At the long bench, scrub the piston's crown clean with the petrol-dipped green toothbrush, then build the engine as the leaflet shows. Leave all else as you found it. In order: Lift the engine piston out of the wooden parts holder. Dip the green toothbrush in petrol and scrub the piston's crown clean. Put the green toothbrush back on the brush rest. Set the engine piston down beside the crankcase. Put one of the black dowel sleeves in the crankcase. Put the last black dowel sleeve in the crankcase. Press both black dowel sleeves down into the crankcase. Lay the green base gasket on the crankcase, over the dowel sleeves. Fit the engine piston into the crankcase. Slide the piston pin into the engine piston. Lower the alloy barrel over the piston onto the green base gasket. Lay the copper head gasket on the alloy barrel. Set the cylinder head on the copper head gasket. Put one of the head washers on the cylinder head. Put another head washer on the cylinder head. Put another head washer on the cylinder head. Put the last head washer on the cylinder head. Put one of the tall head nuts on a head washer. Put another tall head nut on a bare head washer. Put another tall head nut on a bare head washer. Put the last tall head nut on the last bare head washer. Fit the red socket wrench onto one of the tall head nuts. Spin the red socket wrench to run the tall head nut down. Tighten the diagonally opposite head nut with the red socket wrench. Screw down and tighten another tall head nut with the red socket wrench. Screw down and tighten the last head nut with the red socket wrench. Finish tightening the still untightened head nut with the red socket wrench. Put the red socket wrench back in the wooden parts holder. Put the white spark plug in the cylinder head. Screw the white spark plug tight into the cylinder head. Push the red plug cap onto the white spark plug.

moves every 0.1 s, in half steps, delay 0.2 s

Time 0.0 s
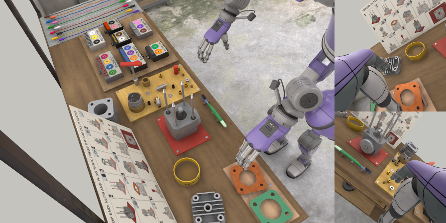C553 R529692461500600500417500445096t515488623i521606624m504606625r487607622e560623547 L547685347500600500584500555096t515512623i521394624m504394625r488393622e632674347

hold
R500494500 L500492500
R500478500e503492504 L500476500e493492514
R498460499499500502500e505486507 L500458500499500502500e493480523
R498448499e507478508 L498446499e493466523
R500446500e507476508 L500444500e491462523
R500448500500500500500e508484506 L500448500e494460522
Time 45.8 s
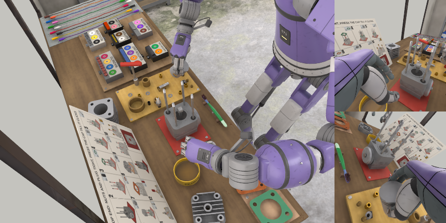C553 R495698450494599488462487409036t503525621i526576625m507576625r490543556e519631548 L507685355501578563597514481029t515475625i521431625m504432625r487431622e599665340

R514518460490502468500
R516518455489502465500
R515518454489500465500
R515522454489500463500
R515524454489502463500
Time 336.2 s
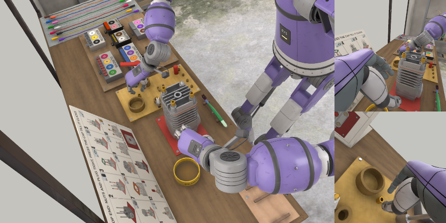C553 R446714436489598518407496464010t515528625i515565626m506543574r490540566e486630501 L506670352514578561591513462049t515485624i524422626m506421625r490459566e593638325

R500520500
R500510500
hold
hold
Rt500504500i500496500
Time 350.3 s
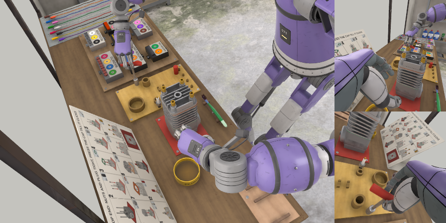C553 R441691455500600496496496400014t515531625i524560626m506562626r490540566e493618523 L506670352514578561591514462049t515485624i524422626m506421625r490459566e593638325

Rt501512497i499493498m500497498r500500498
Rt502519494i499491497m500494497r500500497
Rt502519494i498490497m499492497
R500500500t502519494r500500497
Rt502518494m499491496r500500497
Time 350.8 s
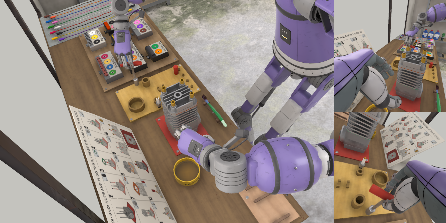C553 R441692455500600496496496400012t515533624i524559626m507560625r490540564e493618523 L506670352514578561591513462049t515485624i524422626m506421625r490459566e593638325

Rm500492496r500500497
Ri499490496r500500497
R500490500
R501474498500502500500r500501497
R501450487500506500500
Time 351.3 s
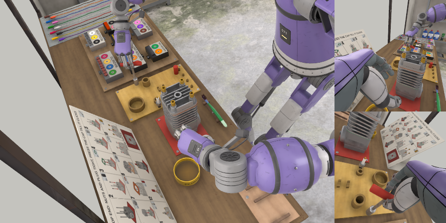C553 R442692455500600496496496400011t515533624i524559626m507560625r490540560e493618523 L506670352514578561591513462049t515485624i524422626m506421625r490459566e593638325

R503428467500512500500
R507416442500518500500r500501498e496456494
R515416422500522500500e489448480
R523420408500524500500
R531426405500524500500
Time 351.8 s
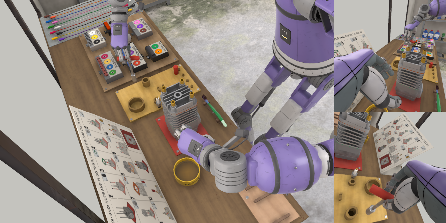C553 R442675446500600496485496401011t515533624i524558625m507560625r490542556e493609523 L506670352514578561591513462049t515485624i524422626m506421625r490459566e593638325

R538428403500524500500
R544432404500524500500e487438447
R550436406498524499500e493434443
R556438406498524499500e497432438
R564438408498524499500e501432429
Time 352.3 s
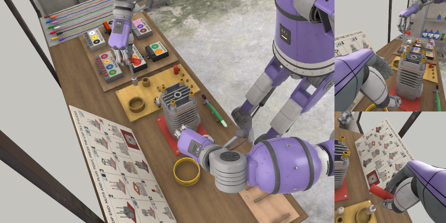C553 R452656421499600497464497407011t515533624i524558625m507560625r490542556e490593510 L506670352514578561591513462049t515485624i524422626m506421625r490459566e593638325

R568444414500524500500e506436427
R575440414498524499500e512436423
R581448419499524497500e519438417
R583454426500524500500
R579464435500522500500
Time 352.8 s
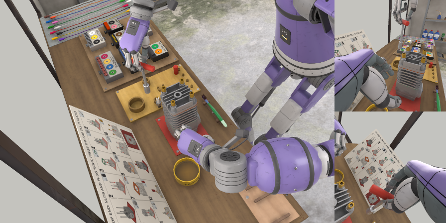C553 R470640397498600497445496417011t515533624i524558625m507560625r490542556e492576490 L506669352514578560591514462049t515485624i524422626m506421625r490459566e593638325

R566478451498516499500
R545494471498512499500
R526500485
R511500494500502500500
R503500499e507492494
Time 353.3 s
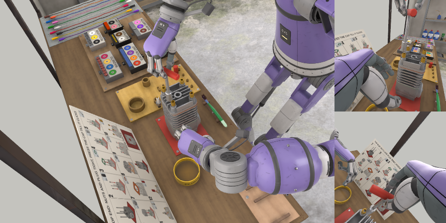C553 R487634383497600497432496426011t515533624i524558625m507560625r490542556e497568476 L506670352514578561591513462049t515485624i524422626m506421625r490459566e593638325

Re505494498
hold
hold
R498502499502506496500
R498504499500512494500
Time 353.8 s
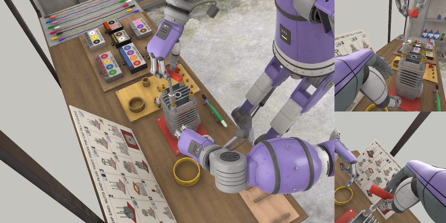C553 R488634383497600497432496427011t515533624i524558625m507560625r490542556e498567476 L506670352514578561591513462049t515485624i524422626m506421625r490459566e593638325

R499506497t503518494m499492497r499501500
R498504499
R500504500
R500506500
R500510500
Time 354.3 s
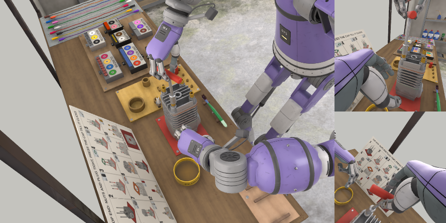C553 R488635383500600497428498430011t515533625i524559625m506560625r489543556e498568474 L506670352514578561591514462049t515485624i524422626m506421625r490459566e593638325

R499514502
hold
R500502500t502510497i498493498
Rm500496498
Rt501509497i498492497
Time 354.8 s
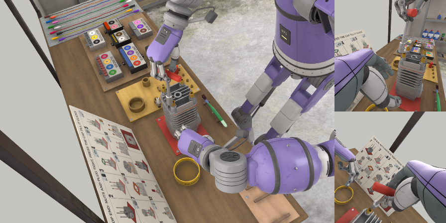C553 R487638383500600497428498430000t516541622i524555624m506555624r489543556e497569474 L506670352514578561591513462049t515485624i524422626m506421625r490459566e593638325

Rt501510496i498491497m500495498
hold
R498500499
hold
hold
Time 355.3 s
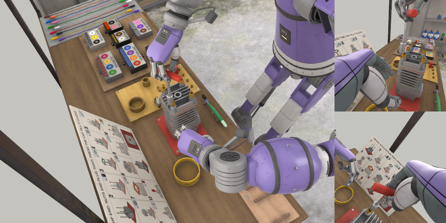C553 R488638383500600497428498430000t515540623i523554625m506555624r489543556e497569474 L506670352514578561591514462049t515485624i524422626m506421625r490459566e593638325

hold
R504502502505518498500
R507504503509530495500
R507502499506522496500
R504502500
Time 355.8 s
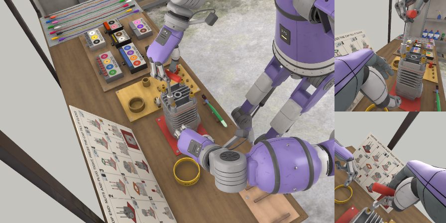C553 R488638383502600500421502439000t515540623i523554625m506555624r489543556e498568471 L506670352514578560591513462049t515485624i524422626m506421625r490459566e593638325

hold
R500500504
R499500502t500511496
R497500501
R498502499
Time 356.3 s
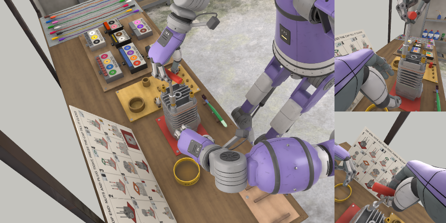C553 R489639383503600501419503442000t515540623i523554625m506555624r489543556e499568469 L506670352514578561591513462049t515485624i524422626m506421625r490459566e593638325

R499502497
hold
hold
R502502501
R502504501
R500506500e503496497
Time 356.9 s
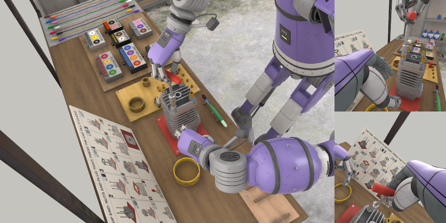C553 R488639383503600501419503442000t515540623i523554625m506555624r489543556e499568469 L506670352514578561591514462049t515485624i524422626m506421625r490459566e593638325

R500506500
R500504500
hold
hold
hold
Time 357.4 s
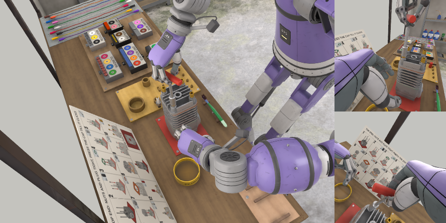C553 R489641383502600501419503442000t515540623i523554625m506555624r489543556e499568469 L506670352514578561591513462049t515485624i524422626m506421625r490459566e593638325

Rt500505498i500496498m500498499
Rt500501500i500499500m500499500
Rt500499500i500501500m500501500
Rt500499500i499502500m500502500
Rt500498500i499502500m500503500
Rt500497500i500503500m500503500
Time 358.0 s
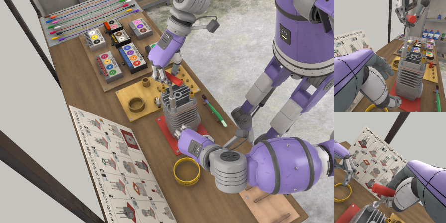C553 R489641383503600501419503442002t515538623i523555625m506556624r489543556e499568469 L506670352514578561591513462049t515485624i524422626m506421625r490459566e593638325

Rt500490500i500511500m500510500r500499504
Rt501484501i501517500m500517500r500499505
Rt500480501i501519500m500519500r501499505
Rt500483501i501516500m500515501r501499505
Ri500509500r500499505
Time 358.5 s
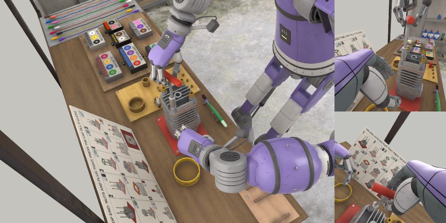C553 R489641383503600501419503442029t515525624i523570625m506571624r489542560e499568469 L506670352514578561591514462049t515485624i524422626m506421625r490459566e593638325

Rr500499504
hold
hold
hold
hold
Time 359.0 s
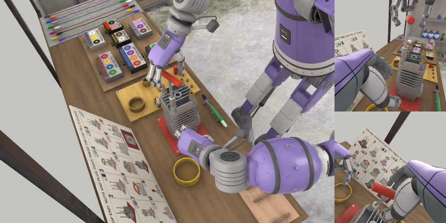C553 R489641383503600501419503442055t515512624i524582625m506582625r490540566e499568469 L506670352514578561591514462049t515485624i524422626m506421625r490459566e593638325

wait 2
R500488500495500507500t500499500i500501500m500501500
R499476502490500513500e500494515
R501480503489500517500e493504517
R504490502486500518500e495504511
R504494500485500520500
R509492495485500520500
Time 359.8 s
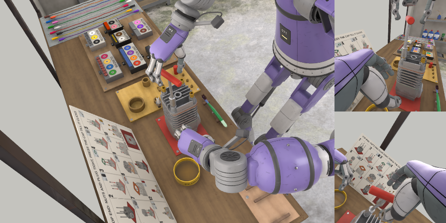C553 R488637383491599493419488442056t515511624i524583625m506583625r490540566e498567471 L506670352514578561591513462049t515485624i524422626m506421625r490459566e593638325

R512492486487500521500
R514494478489500517500
R509496484492500510500
hold
R500500500
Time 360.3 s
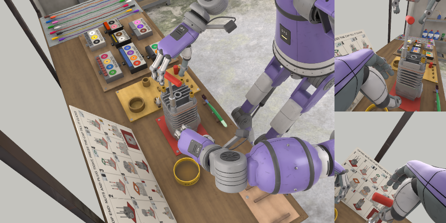C553 R490635379476595482423469444056t515511624i524583625m506583625r490540566e500566468 L506670352514578561591514462049t515485624i524422626m506421625r490459566e593638325

hold
R500500496
R493500475
R482500456e490528468
R458500455e482536475
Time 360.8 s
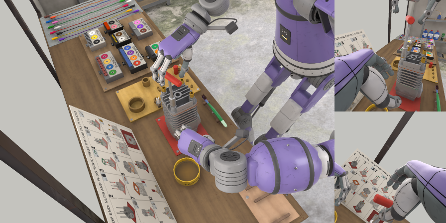C553 R490635377476595481423469445056t515511624i524583625m506583625r490540566e500567467 L506670352514578560591513462049t515485624i524422626m506421625r490459566e593638325

R434502471e483528493
R426502506499500502500t501501500
R439500542
R472498568
R508500575e497488566
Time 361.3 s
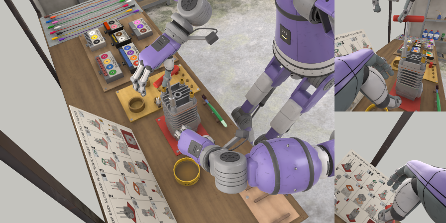C553 R475635374475595482423469445057t516510624i524583625m506583625r490540566e495574469 L506670352514578561591514462049t515485624i524422626m506421625r490459566e593638325

R544500555t499500500
R569500526
R571502484
R556502449e517490433
R518502430t500499500e516498429
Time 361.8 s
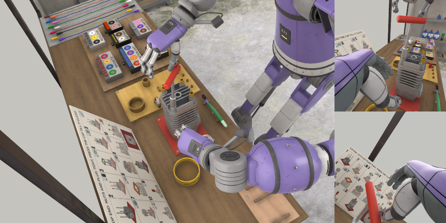C553 R486635384475595481423468445056t515512624i524583625m506583625r490540566e496571475 L506670352514578560591514462049t515485624i524422626m506421625r490459566e593638325

R483500426e510510439
R448502453e494522472
R429498484e487518505
R429500525e482512538
R450500557e482504564
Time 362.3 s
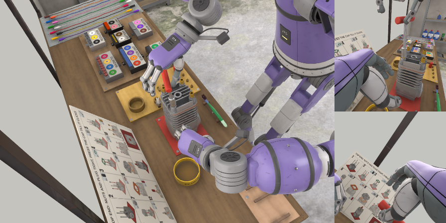C553 R480635371475595482423469445057t515510624i524583625m506583625r490540566e497573464 L506670352514578561591514462049t515485624i524422626m506421625r490459566e593638325

R489498573t500501500e488496571
R527500570e497490559
R558502543e507484525
R573502506e513482484
R567502465e516486446
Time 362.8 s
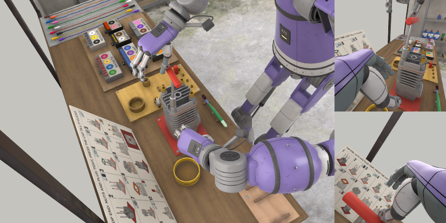C553 R480635386475595481423468445056t515511624i524583625m506583625r490540566e495572478 L506670352514578560591513462049t515485624i524422626m506421625r490459566e593638325

R541500437e517496427
R501502429e510510433
R464502435e502518453
R437500465e492518488
R425500504
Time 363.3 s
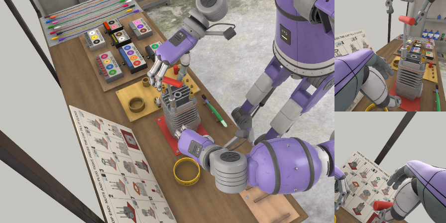C553 R486636372475595482423469445057t515510624i524583625m506583625r490540566e498572463 L506670352514578561591514462049t515485624i524422626m506421625r490459566e593638325

R439498542
R468500567
R510500571e495490565
R543500559e506482544
R567500526e511480505
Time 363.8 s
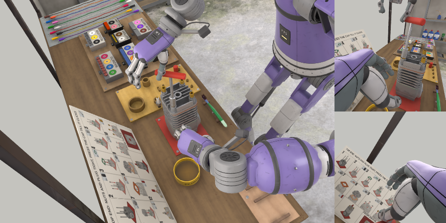C553 R475636382475595481423469445056t516511624i524583625m506583625r490540566e494573476 L506670352514578561591513462049t515485624i524422626m506421625r490459566e593638325

R574502489e515484465
R553502450e516492435
R525504428t500499500e513504426
R484500429e507512442
R449500446e498518469
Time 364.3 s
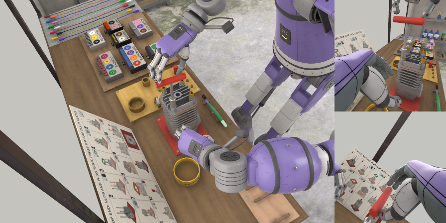C553 R489636377475595482423469445056t515511624i524583625m506583625r490540566e497571467 L506670352514578561591513462049t515485624i524422626m506421625r490459566e593638325

R428500485e487518505
R430500523e482512538
R453498556e484502560
R487502573
R526498567
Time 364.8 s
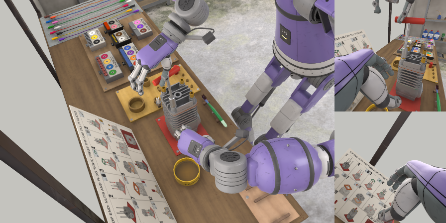C553 R474636376475595482423469445057t515510624i524583625m506583625r490540566e494574470 L506670352514578561591513462049t515485624i524422626m506421625r490459566e593638325

R556502549
R566500512e512482492
R561500482e516482461
R544502466e515488452
R525502467
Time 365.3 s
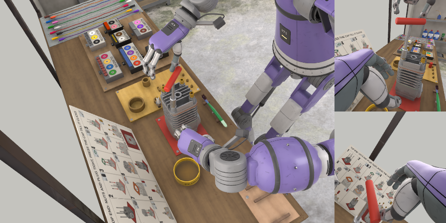C553 R487636385475595481423468445056t515511624i524583625m506583625r490540566e496571475 L506670352514578561591514462049t515485624i524422626m506421625r490459566e593638325

R511500479
hold
hold
Rt502500500
Rt503500500
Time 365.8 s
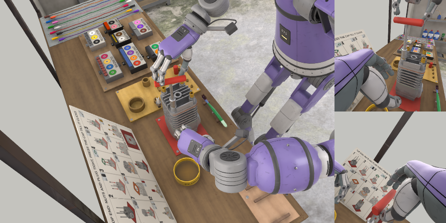C553 R490636380475595481423469445057t513510624i524583625m506583625r490540566e497570469 L506670352514578560591513462049t515485624i524422626m506421625r490459566e593638325

Rt502501500i500499500
R500500500504494495500t503502500
R498498499508488492500
R496494498514480488500
R494492498518472483500
R494492498521466481500
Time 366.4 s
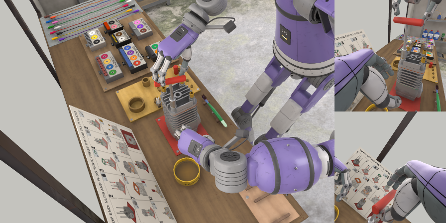C553 R490636380480597484425474439056t515511624i524582625m506583625r490540566e496570472 L506670352514578561591514462049t515485624i524422626m506421625r490459566e593638325

R494496498519466480500t499500500
R494502498515474485500
R496512498508482490500
R500522500504490495500e494510498
R500524500
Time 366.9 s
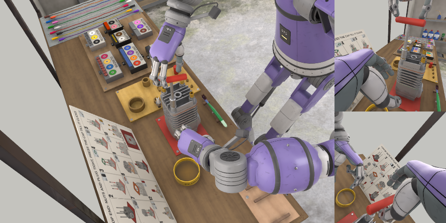C553 R489636380498600497442496418055t515512624i524582625m506583625r490540566e494574475 L506670352514578561591513462049t515485624i524422626m506421625r490459566e593638325

R500516500
hold
hold
hold
hold
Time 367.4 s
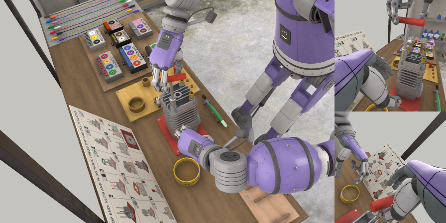C553 R489639380499600498445498417055t515512624i524582625m506583625r490540566e493575475 L506670352514578561591513462049t515485624i524422626m506421625r490459566e593638325

hold
R500500500500494500500t500506500i500494500m500494500
R499500502500486500500t500511500i500489500m500489500
R498500504500476500500t500512500i500488500m500488500
R498500506500466500500t500510500i500493500m500490500
R498500506498456499500t501511498i500495499m500495498r500500499
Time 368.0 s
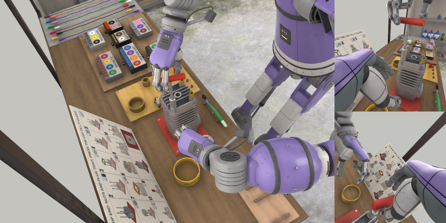C553 R490640380499600498451498413040t515519624i524574625m506575625r490540566e492577477 L506670352514578561591514462049t515485624i524422626m506421625r490459566e593638325

R496500505498450499500t500499500i500499500m500498500r500500501
R497500507498446499500t500499500e482540517
R498498506497446501500t501512497i499494499m500493498r500500499
R498498506499454502500t503529490i498486496m500485494r500500497
R498502506500460500500t500498501i500500501m500500501r500499500
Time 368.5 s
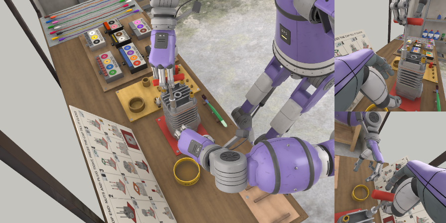C553 R489639382501600497492497400027t515525624i524569625m506568625r490540566e487587482 L506670352514578560591514462049t515485624i524422626m506421625r490459566e593638325

R497500503500472500500t499500500i500501500m500498500r500500501
R497500501500484500500t500510497i500495499m499494498r500501498
R500500500500492500500t501514496i500493498r500500497
Rt499492502i501503501m500504501r500500501
Rt499490503i501504502m501505502
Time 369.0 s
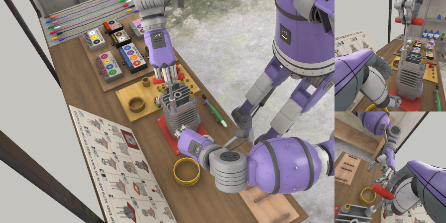C553 R488639383501600496519496402013t516534622i523563624m506563624r490541564e485593481 L506670352514578561591513462049t515485624i524422626m506421625r490459566e593638325

Rt499489502i500505501m501506502
Rt500496500i500502500m500502500
Rt500501500
Ri500499500m500499500
Rt500502500m500499500
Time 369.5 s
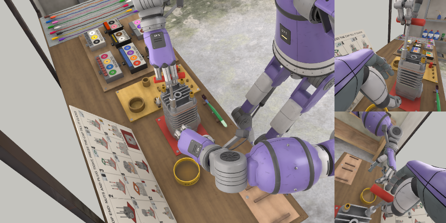C553 R488639382501600497520496402028t515525625i524568625m506568625r490540566e485593481 L506670352514578561591514462049t515485624i524422626m506421625r490459566e593638325

hold
hold
Rt500501500i500499500
Rt500506500i500494500m500495500
hold
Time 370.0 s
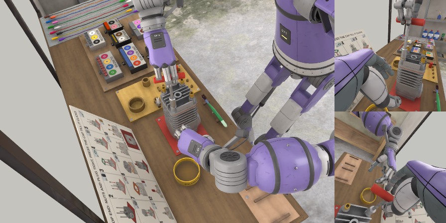C553 R488639383501600497520496402024t515527625i524567626m506567625r490540566e485593481 L506670352514578561591514462049t515485624i524422626m506421625r490459566e593638325

Rt500505500i500494500m500495500
Rt500505500i500494500m500495500
Rt500500499i500499499m500495500
Rt500503499i500498499m500499500
Rt501510497i499495498m500498498r500500499
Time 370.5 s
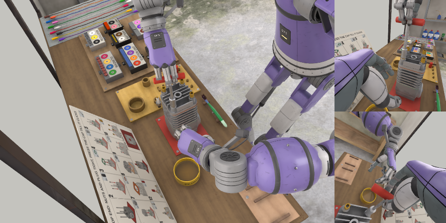C553 R488639383501600497520496402014t515531625i524560626m506561626r490540566e485593481 L506670352514578561591514462049t515485624i524422626m506421625r490459566e593638325

Rt501517495i499492498m500496497r500500497
Rt502520493i498490497m500493496
Rt502519494m499492497r500500497
Ri498490497r500500497
hold
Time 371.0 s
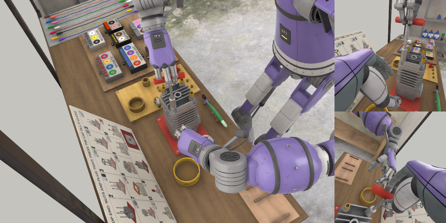C553 R488639383501600497520496402011t515534624i524560626m507561625r490541563e485593481 L506670352514578561591514462049t515485624i524422626m506421625r490459566e593638325

Rr500500497
hold
R499494502m500492496r500501497
R498484504
R498476504500502500500
